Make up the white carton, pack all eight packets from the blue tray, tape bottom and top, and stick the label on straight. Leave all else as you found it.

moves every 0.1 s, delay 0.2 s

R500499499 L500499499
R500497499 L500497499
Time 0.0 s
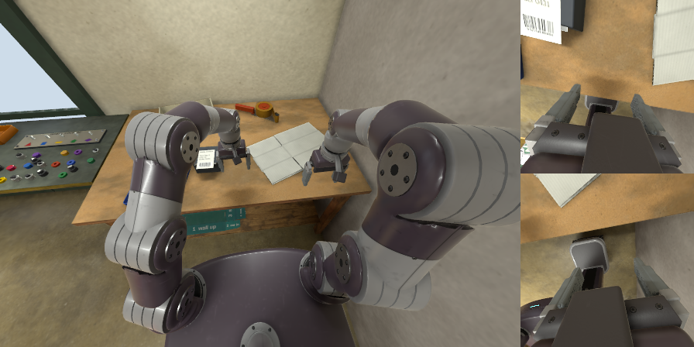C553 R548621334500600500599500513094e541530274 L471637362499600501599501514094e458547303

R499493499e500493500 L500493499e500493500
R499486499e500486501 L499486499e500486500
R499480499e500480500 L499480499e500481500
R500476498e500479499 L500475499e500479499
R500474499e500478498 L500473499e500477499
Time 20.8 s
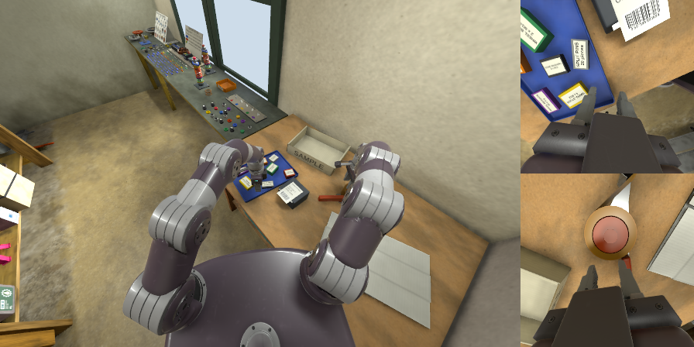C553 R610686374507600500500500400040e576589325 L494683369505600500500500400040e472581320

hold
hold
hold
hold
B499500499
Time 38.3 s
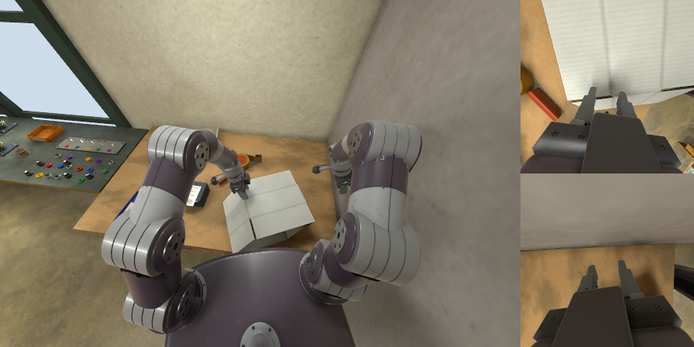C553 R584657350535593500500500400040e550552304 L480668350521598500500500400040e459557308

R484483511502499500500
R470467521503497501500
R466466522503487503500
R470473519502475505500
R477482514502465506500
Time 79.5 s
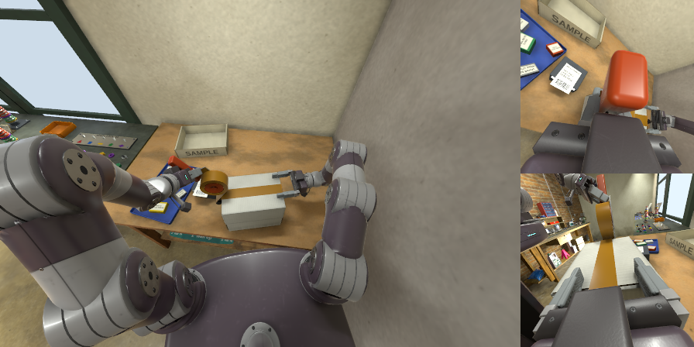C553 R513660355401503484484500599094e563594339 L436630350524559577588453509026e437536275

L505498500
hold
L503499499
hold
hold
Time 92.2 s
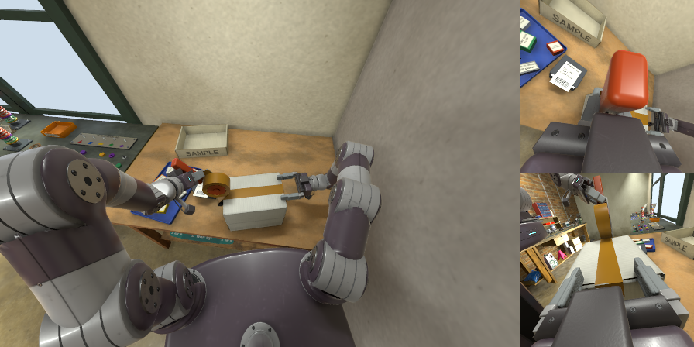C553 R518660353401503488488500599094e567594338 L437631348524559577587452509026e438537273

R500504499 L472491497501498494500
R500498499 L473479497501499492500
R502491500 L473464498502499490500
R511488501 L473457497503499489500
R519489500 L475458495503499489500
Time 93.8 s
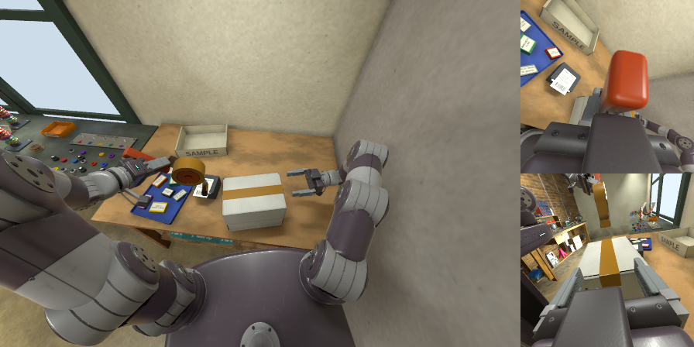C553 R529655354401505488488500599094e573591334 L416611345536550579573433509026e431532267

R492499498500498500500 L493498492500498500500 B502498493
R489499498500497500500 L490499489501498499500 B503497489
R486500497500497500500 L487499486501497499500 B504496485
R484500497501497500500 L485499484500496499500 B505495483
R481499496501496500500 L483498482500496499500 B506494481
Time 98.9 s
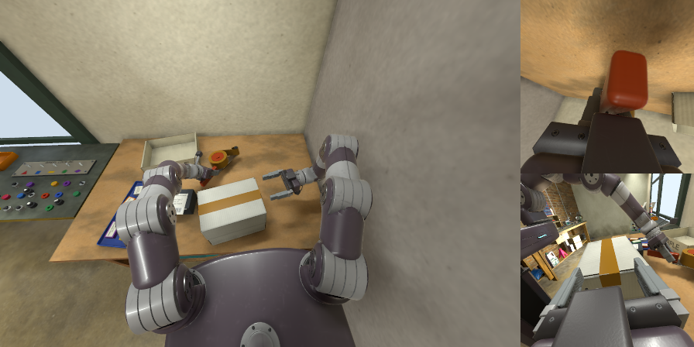C553 R504656349405505471471500596094e555589339 L435698403539574554416506553026e427608322

L500519500503501501500
L500513500502500501520
L500505500
hold
hold
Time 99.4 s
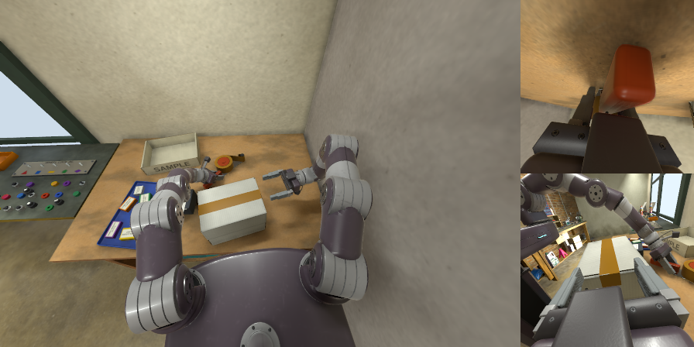C553 R504656349405505471471500596094e555589339 L436709404538575554418500558046e428619323

hold
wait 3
L499499498
hold
hold
hold
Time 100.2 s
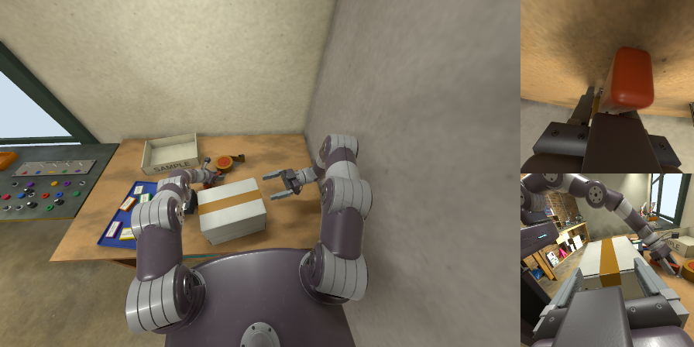C553 R504656349405505471471500596094e555589339 L436709404538574555418500558046e427619323

L499480497
L497461495500499499500
L494454489498497495500
L491458481495493490500
L484462470490487481500
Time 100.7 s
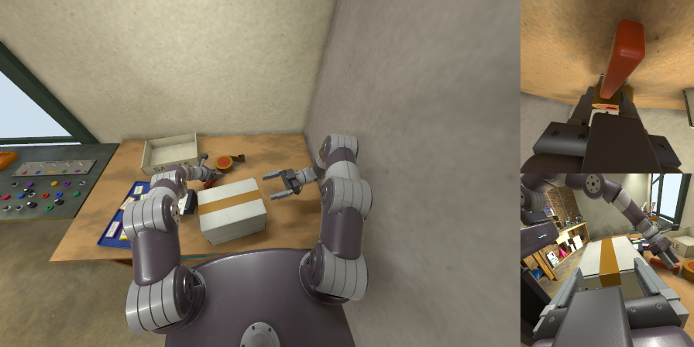C553 R504656349405505471471500596094e554589339 L434694401540573555416504554046e426607321

L478466459485482473500
L476468454482480470500
L476468451479480468540
L478470450476479466540
L481473450473479466530
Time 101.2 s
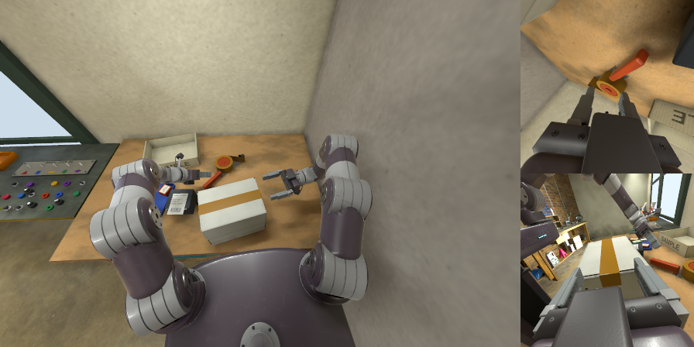C553 R504656349405505471471500596094e555589339 L422676378556565551420558514079e414587312

L484477451470480466500
L487483452469482466500
L492490455467483467500
L497495458465484467500
L502502461464486469500
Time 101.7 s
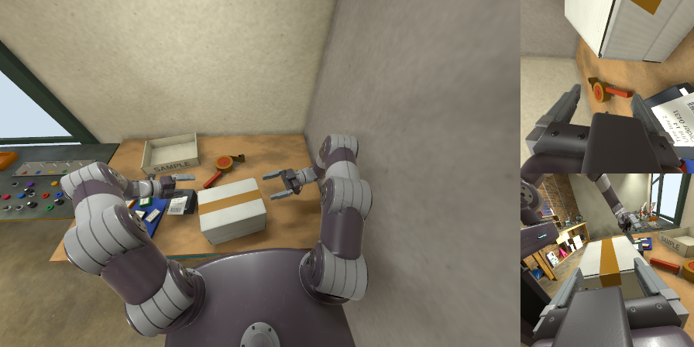C553 R504656349405505471471500596094e555589339 L416668356574552543467584456094e400582302

R500503499500500499500 L507508463462488470500
R499522500497500495500 L511513465461490471500
R497543501494500491500 L514518467460491472500
R497552502493500489500 L518522469458493474500
R496550501494500489500 L519523473460495477500
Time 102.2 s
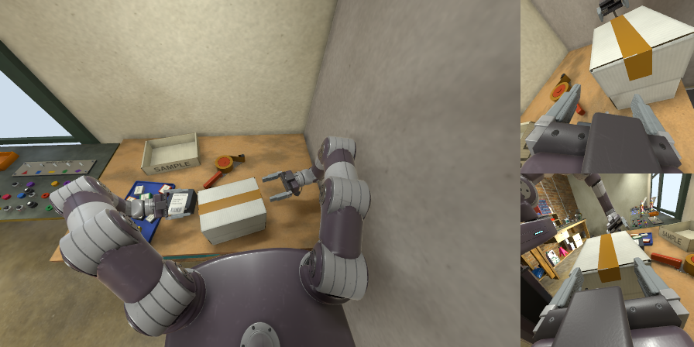C553 R504665350405511470471507595094e554596341 L420673337589533532520535409094e391593300

R490537498496501491500 L523518481469497482500
R485519496498501495500 L523511491482499490500
R488506496 L517505497492500496500
R493501497500501499500 L510501499497500499500
R496499498 L506499501
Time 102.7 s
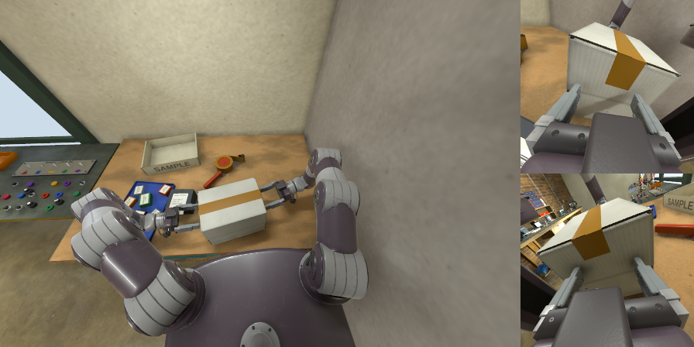C553 R498682349407520469472517595094e550606342 L431682329595520524527483405094e391605301

R497499498 L505499501
R496499498500500500500
hold
hold
hold
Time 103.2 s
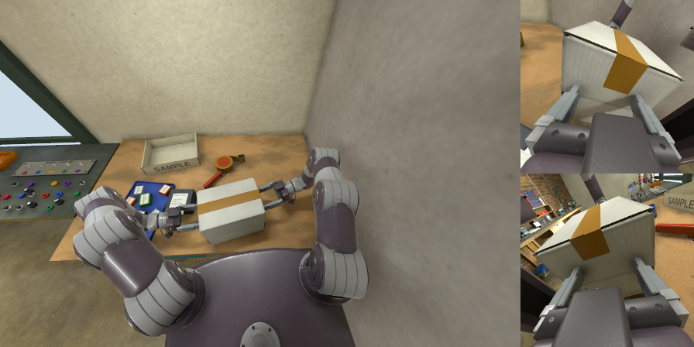C553 R497682349407520469472517595094e549605342 L431682329595521524527482405094e391605302

R498498498 L504497500
R498495498 L504494500501500500500
R498488498503500501500 L504488499504500501500
R498482497508500502500 L503482499509500502500
R497478497519500505500 L503478498519500506500
R497478497529499509500 L502478497530499509500
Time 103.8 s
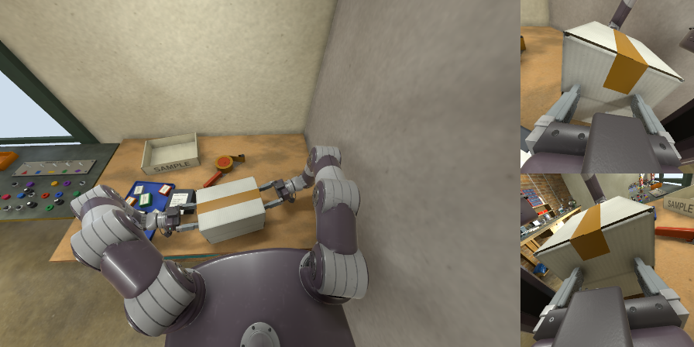C553 R497676348407521471472507596094e549601342 L431676329594521526528492404094e391600301

R496482497533499512500 L503482496535500508500
R496488497533498514500 L503488497536501507500
R496494497533497515500 L503495497536502506500
R495500497533496516500 L503500498537503505500
R495506497532494516500 L503506497536504505500
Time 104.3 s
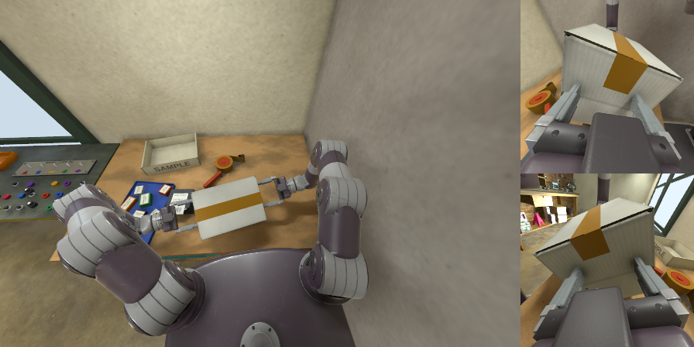C553 R496670348403514478474451583094e550596340 L430670328592514537526549416094e390596296

R495510497532493516500 L503510497536505506500
R495508497533493515500 L504508497536505508500
R496505497534493514500 L504505497536505509500
R496503496534495513500 L504503497536504510500
R496502496535496512500 L503502497536503512500
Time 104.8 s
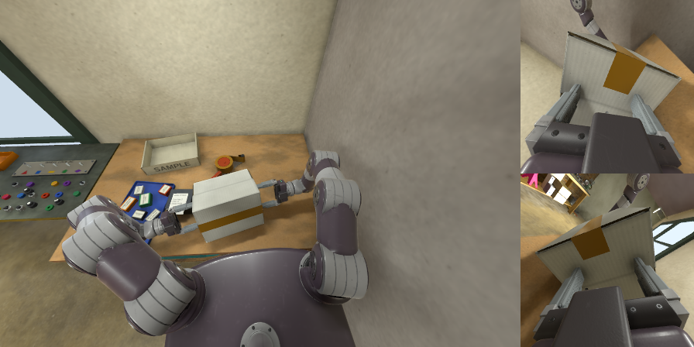C553 R495674348404501471488407536094e548608340 L430674327594501534513592464094e390608296

R496501496536497512500 L503502496536501513500
R496502497536498512500 L503503496537501513500
R496502498536496511500 L502503497535503514500
R496502497535494510500 L502502497534504515500e507500499
R497503497535493509500 L502503497534505516500
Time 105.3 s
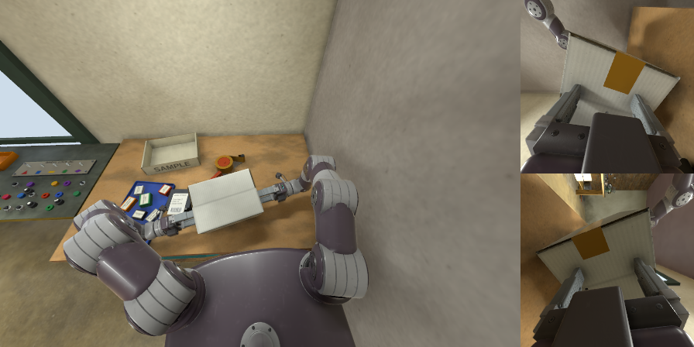C553 R494675347406501466510405471094e547612340 L430675325595500531491595528094e391611295

R497505497534493507500 L502505497532506517500
R497507497535494506500 L502507497532505518500
R497509497536494506500 L502509497532504519500
R497510497536495505500 L502510497532503519500
R497511497534497506500 L502511497530502517500
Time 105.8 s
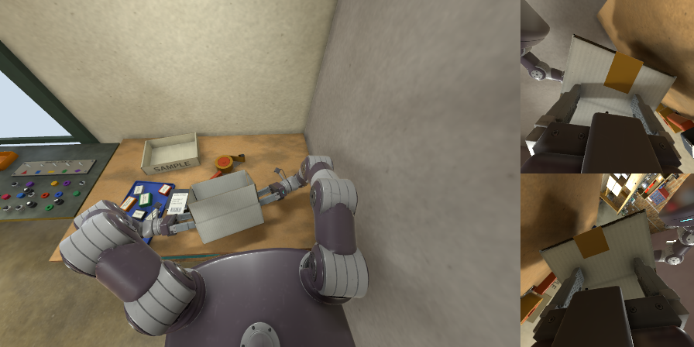C553 R493679347410512459529445422094e544610339 L429679323596512526472556578094e393608293

R497516498526499505500 L502516498524501513500
R497520498516500504500 L503520498515500508500
R498523498508500502500 L504522499508500504500
R498522499 L504522500
R498518499 L504518500
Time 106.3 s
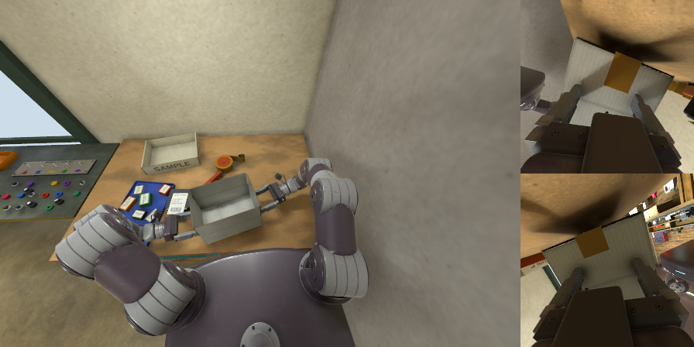C553 R493689346410520462535483408094e544615337 L428689323593520531466518592094e394612291

R498513498 L503513499
R502506499 L500506498
R505498501 L496500497
R510489503 L491490496
R512483503 L489483495
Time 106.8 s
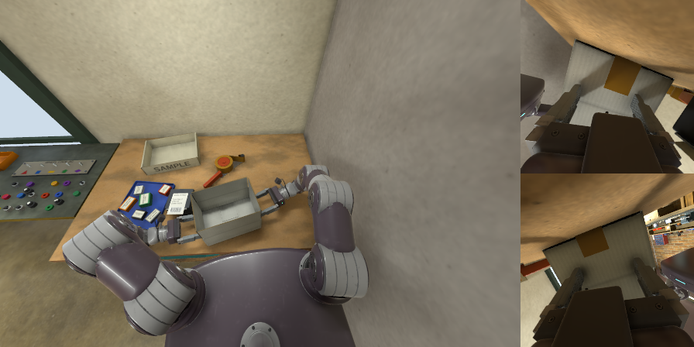C553 R494693347410520463534482408094e545620337 L427693322593520531466517592094e393618290

R509487502 L493487496
hold
hold
L500499500
hold
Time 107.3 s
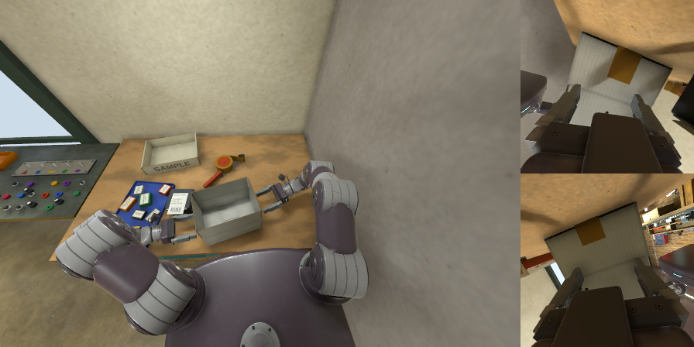C553 R497689348409521463534482408094e547616338 L424689321593521530466517592094e392614289

hold
R504478500500498500500 L487484495
R507458502500497500500 L476471491
R508450503501496500500 L482478492
R508449503501495500500 L494492496
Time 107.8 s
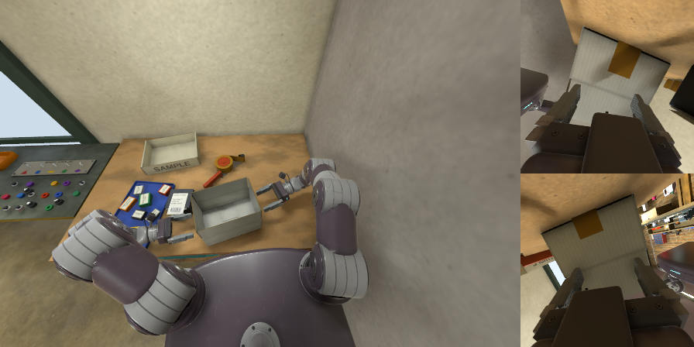C553 R498680348410521461536482408094e547608337 L419683319593521531466517592094e390609286

R507449502500495501500
R504449501499494501500
R495454495499491501500 L501499500
R485463489500489500500
R474487483500489500500e476491501
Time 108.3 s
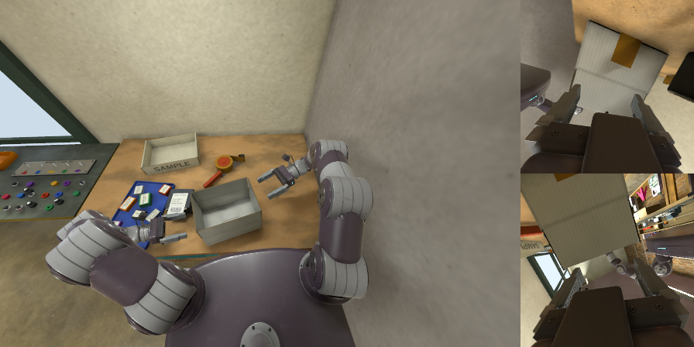C553 R499653348416521450547483414094e546588335 L417681319593521530466517592094e389608286

R470510481500490501500e474509505
R480513487e483511504
R494505495e494505502
R501500499500500500500e499502501
Re500502501
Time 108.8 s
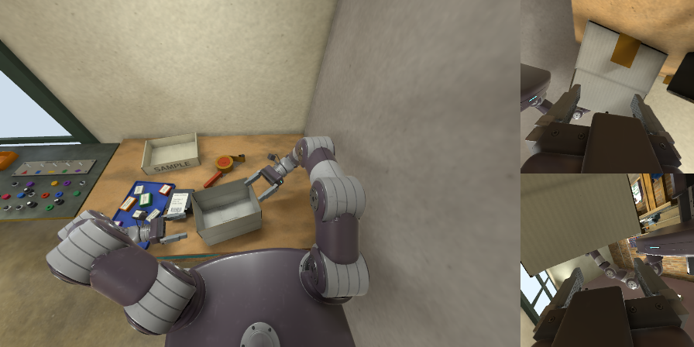C553 R489655343422521441557483419094e537588336 L417682319593521530466517592094e389608286

R501499499
B500501499
B499507492
B498519480
B497532465
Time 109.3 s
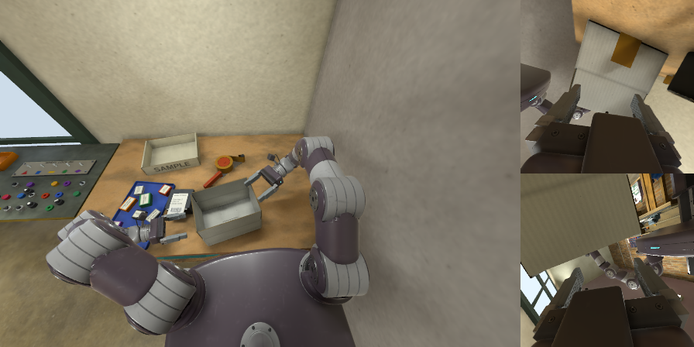C553 R489655343422521441557483420094e536588336 L417681319593521530466517592094e388608285

B497544452
B497553443
B497559436
B497561434
B497561434
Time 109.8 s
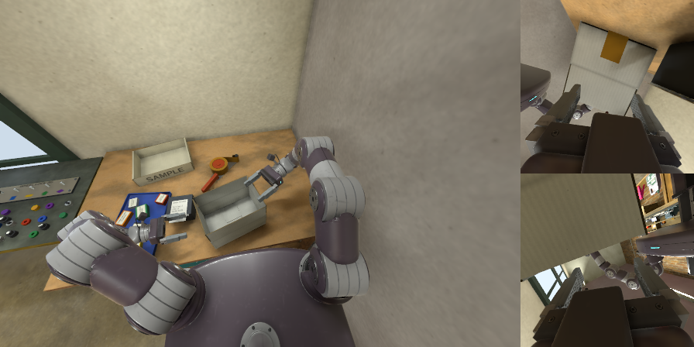C553 R489655343422521441557483419094e537588336 L417682319593521530466517592094e389608287

B497556439
B497547448
B497539457
B498527470
B499513486
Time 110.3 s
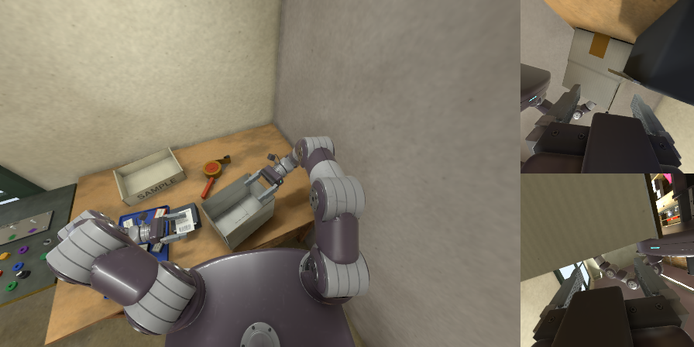C553 R490655343422521441557482419094e538588336 L418682319593520530466518592094e390608287

hold
hold
hold
hold
hold
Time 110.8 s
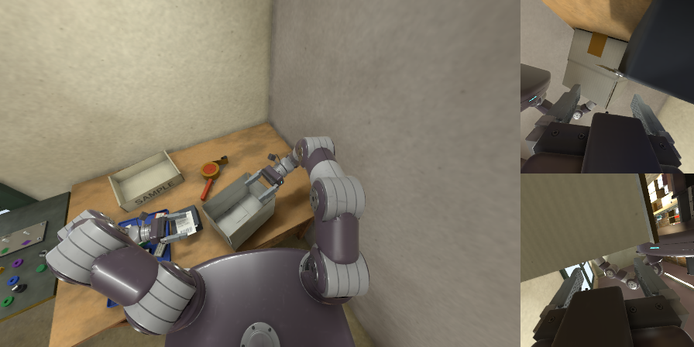C553 R489655343422521441557483419094e536588336 L417681319593521530466517592094e388608286

hold
hold
hold
R514488504484505488500 L490497492489490504500
R525478509468510475500 L477496485478479507500
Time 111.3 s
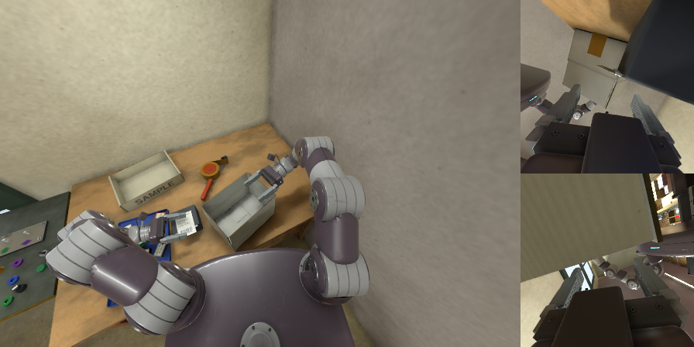C553 R489655343422521441557482419094e537588336 L417682319593521530466517592094e389608286

R530476509462513471500 L472494481475473506500
R529478509462513471500 L473494482477471504500
R527483509461513471500 L473495483480469502500
R525488508461513471500 L472496484482467500477
R522495507461513471500 L473496483485466497500
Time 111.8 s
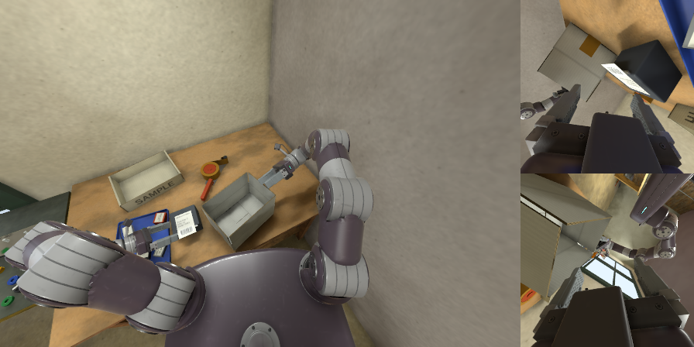C553 R503644349421523444513416448094e546580336 L403679310568545558427544552094e388590270

R520500505460513472500 L475496483489466495500
R518508502460514472500 L475497483492465494500
R516514501460514472500 L476498482493464493500
R513521499460514472500 L479501482489466493500
R511528498460514472500 L480503481484468494500
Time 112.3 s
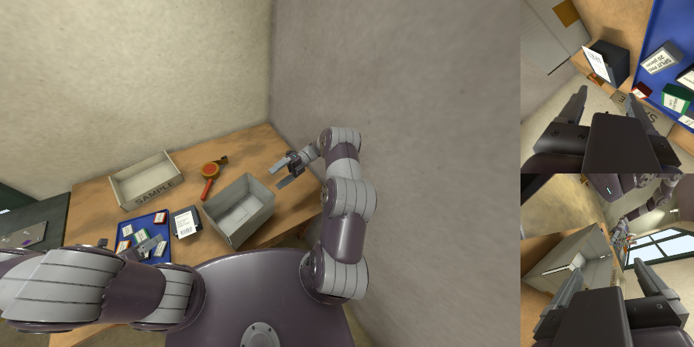C553 R513646351419524446459411521094e552581337 L389678301527555579419558488071e392581255

R509533497461515473500 L483505480480471494500
R507537496461515473500 L485506480478472494500
R505541495460515473500 L486508480478471495500
R504540494463514475500 L487509480480469496500
R503525496478509485500 L488509480482469498500
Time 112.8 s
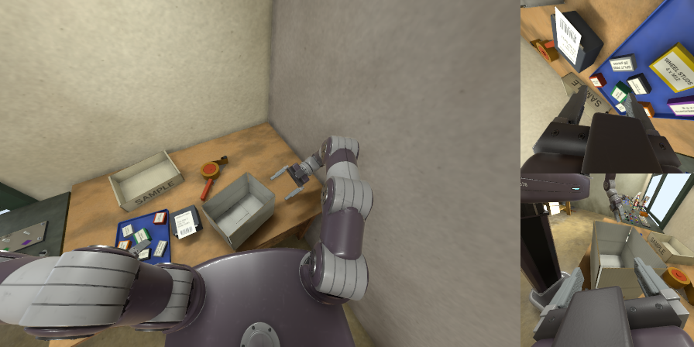C553 R517665350418526448443481580094e556594340 L379682291492579560451550429071e401569255

R501508498492503494500 L489509479483468500500
R500500499 L490509480484468502500
L492509480485468501500
L496510482487471492500
L500511485490474483500
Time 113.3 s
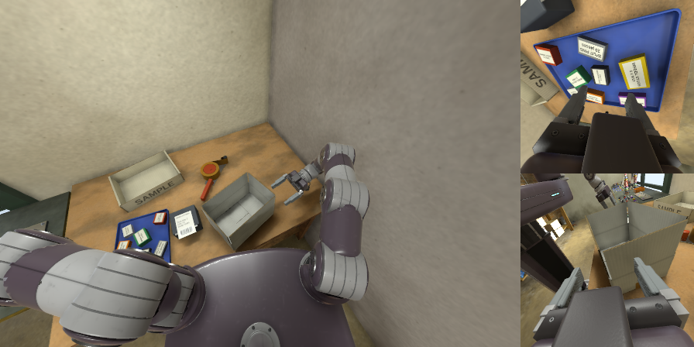C553 R518672349418527449448505586094e557599341 L373688279469593518511522403071e416569261

L499510488493480484500
R498499499 L498508492496487488500
L500504494498491491500
L501503494498491491500
L500503494498491492500
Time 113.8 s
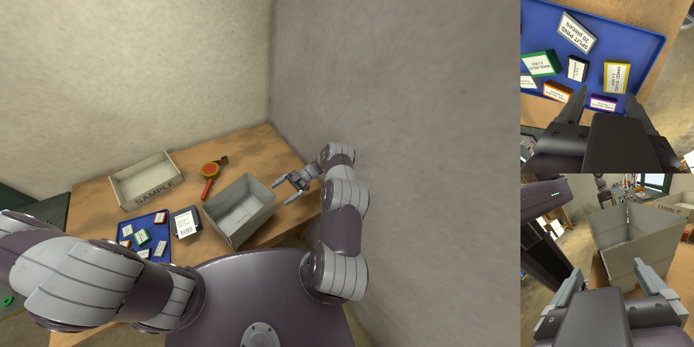C553 R518672349418528449448505586094e558599341 L374692274489599503541507409071e397567268

L500504495498492492500
L499502497499495495500
hold
hold
hold
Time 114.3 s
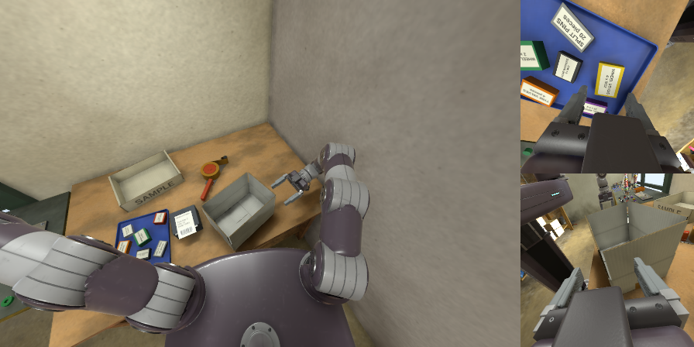C553 R518671349418528449448505585094e558599341 L375694272501600500552499414071e383567270

hold
hold
hold
hold
hold
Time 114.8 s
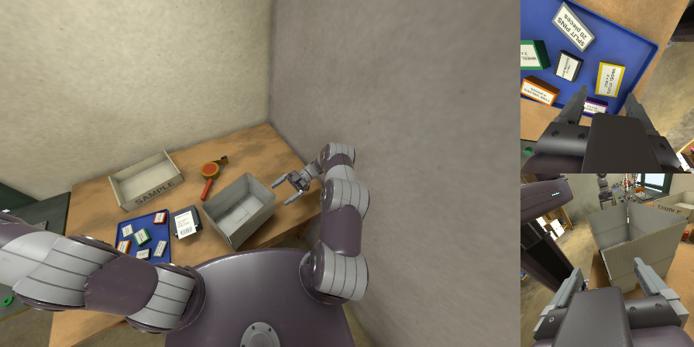C553 R518671349418527449448505585094e557599341 L374693272500600500552500414071e383567270

L501512498
L501524497500501500500
L501528498
L500526499
L500520499
L501514499
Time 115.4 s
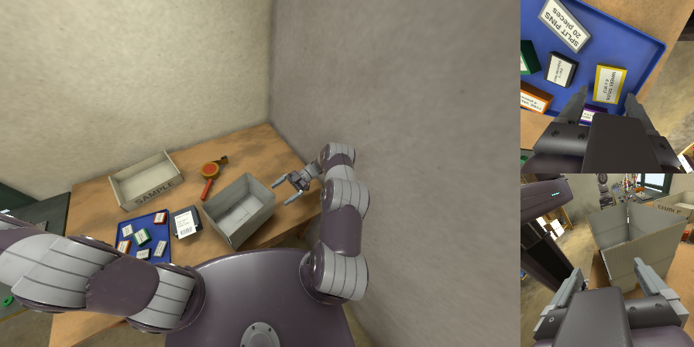C553 R518671349418528449448505585094e557599341 L374704272501600500551499414071e382579270

L500507499501500501500
hold
hold
L501499500500500500497
L501499500500500500496
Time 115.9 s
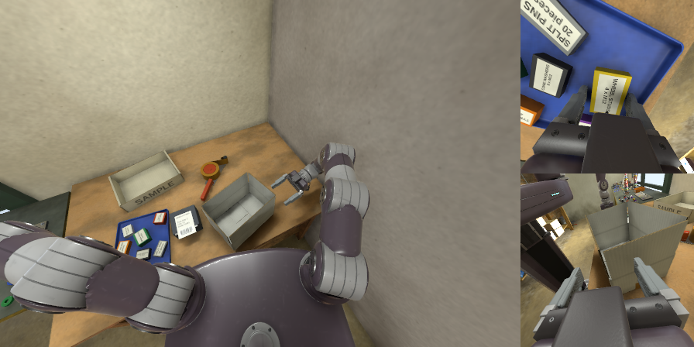C553 R518671349418527449448505585094e557599341 L374709272500600500551500414071e382583269

hold
L500499499500500500497
hold
L501499499500500500497
hold
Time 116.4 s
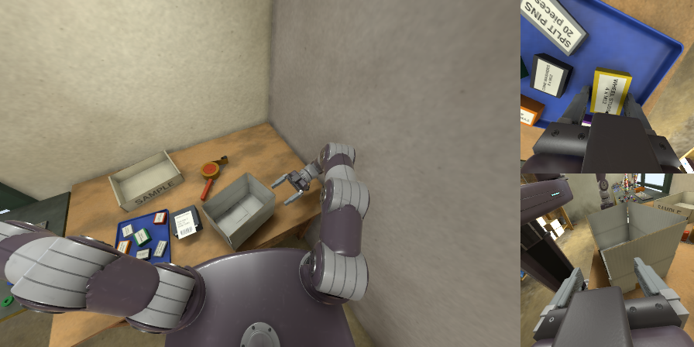C553 R518671349418527449448505585094e557599341 L374709272500600500551500414064e382583270

L501499499500500500497
hold
L500500499500500500497
hold
L500499500500500500497
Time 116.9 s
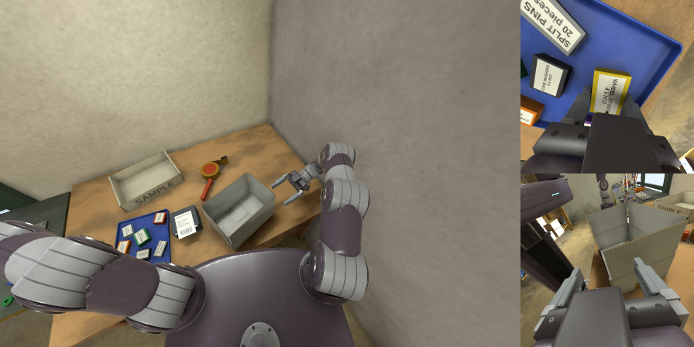C553 R518671349418527449448505585094e557599341 L374709272500600500551500414055e382583270

hold
hold
hold
L501499499
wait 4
L502499499
hold
hold
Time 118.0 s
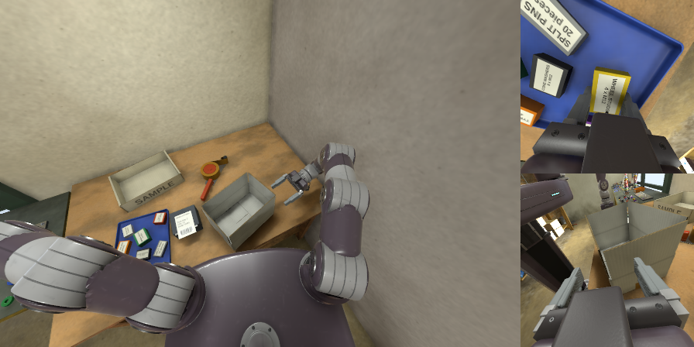C553 R518671349418527449448505585094e557599341 L374709272500600500551500414054e383583270

L501499499
hold
L501497499
L501484499
L502469500
L511457506
L522452514500499500500
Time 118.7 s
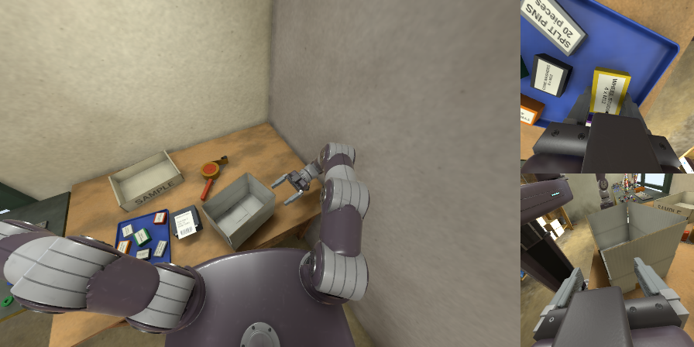C553 R518671349418528449448505585094e557599341 L375703272500600500551500414054e383576270

L532452521500498500500
L539456525500497500500
L543459528500497500500
L544462528501497499500
L539471524501497499500
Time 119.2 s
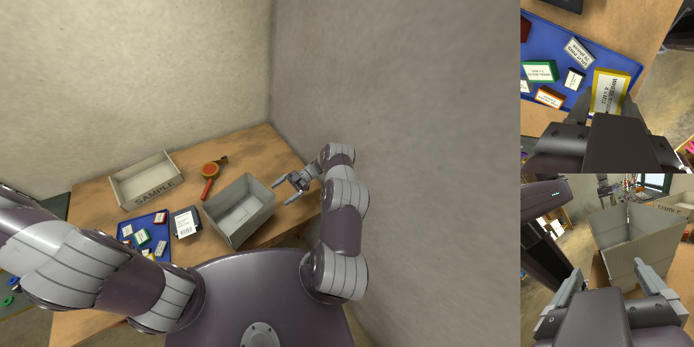C553 R518672349418527449448505585094e557599341 L391678284499600499554500416054e401552279

L534481519
L532484518500498499500
L538482522501498499500e539487505
L547479528501497499500
L552479533500497499500
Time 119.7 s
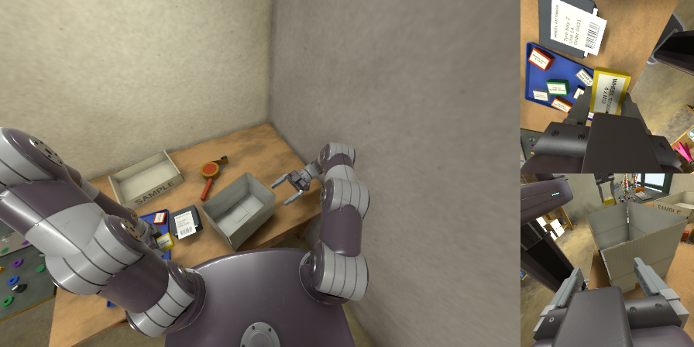C553 R518671349418528449448505585094e557598340 L407666295498600499558500418054e420540285

L553481535500497499500
L553487536501497498500
L553491536501497498500
L554494536501497498500
L555497537501497499500
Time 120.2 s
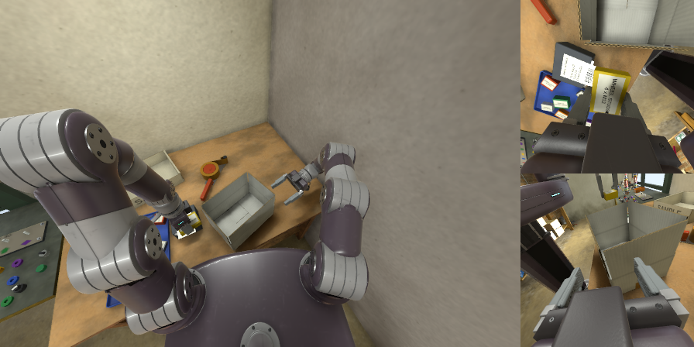C553 R518671349418527449448505585094e557598340 L436656315498600500562501422054e441535288

L555499537501497499500
L555499537500498498500
L554500536500498498500
L555500536501497498500
L555499537501497499500
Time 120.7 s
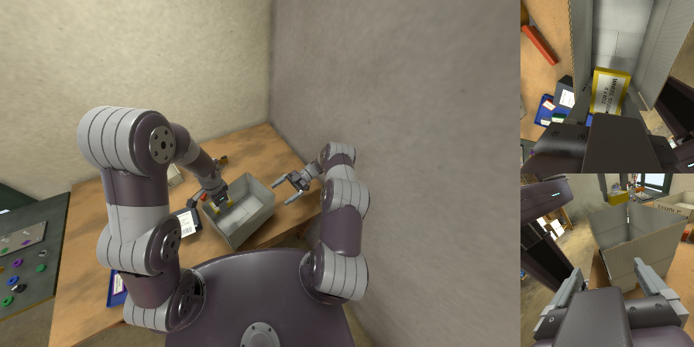C553 R518671348418527449448505585094e557598340 L462656333499600499566500425054e457541297

L553499536501497499500
L535499523
L515500509
L503499501
hold
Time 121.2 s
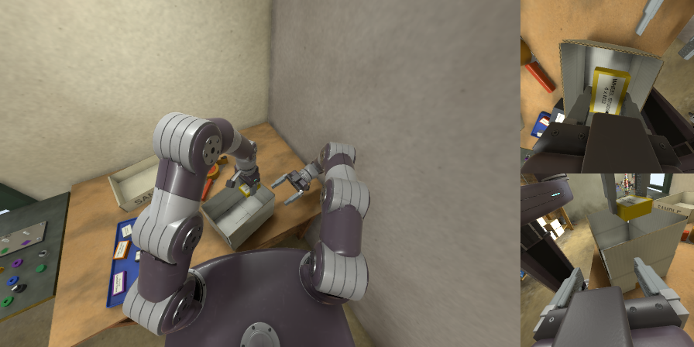C553 R518671348418527449448505585094e556598340 L485656350499600500569501428054e467549304

hold
hold
L499499500
L498499500
hold
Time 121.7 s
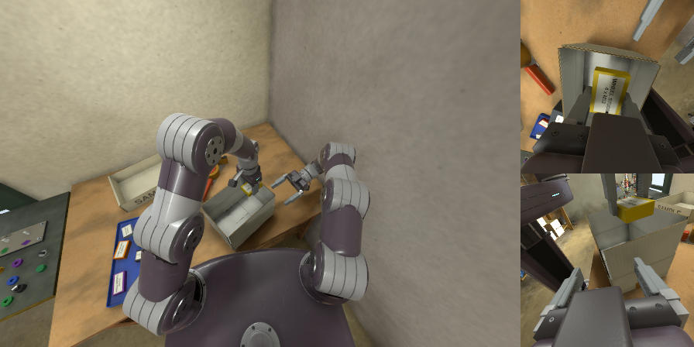C553 R518671348418527449448505585094e557598340 L486656350499600500569500428054e468549304

hold
hold
L502513501
L504529503
L502541502
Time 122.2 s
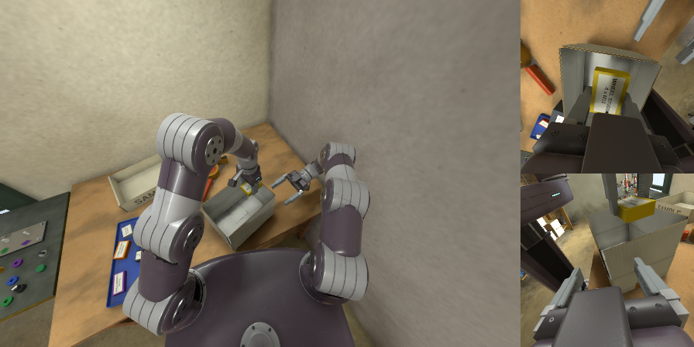C553 R518671348418527449448505585094e557598340 L486658351500600500569500428054e468551306

L500546500
L499549499
L498549498
L498549498
L499548498
